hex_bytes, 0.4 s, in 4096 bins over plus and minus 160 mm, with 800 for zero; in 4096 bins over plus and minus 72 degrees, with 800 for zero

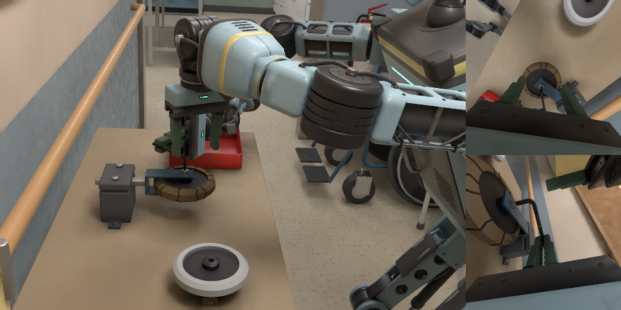R -122 450 983, -58 -1 -82, 1 -100 0, 6. L -47 410 898, -1 100 0, -87 -1 -50, 70. Base. Camera 580, 2 43 90, 100 -6 0

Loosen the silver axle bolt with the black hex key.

7FF7EF8DB80B9687F2FFF8008008008008008005D1800800800
